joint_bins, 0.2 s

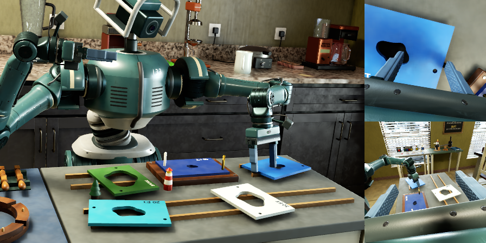R joints 51 47 -1 115 -59 71 -28, 390 -169 351, 20 98 -7, 97 -18 18, 110. L joints 77 76 -74 124 -101 90 66, 399 332 28, 19 6 -98, 33 -95 0, 78. Torso joints 265. Base. Camera 1707 -528 537, -89 39 -25, 38 92 8

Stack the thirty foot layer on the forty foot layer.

128 128 128 128 128 128 128 255 128 128 128 128 128 128 128 172 128 128 128 128
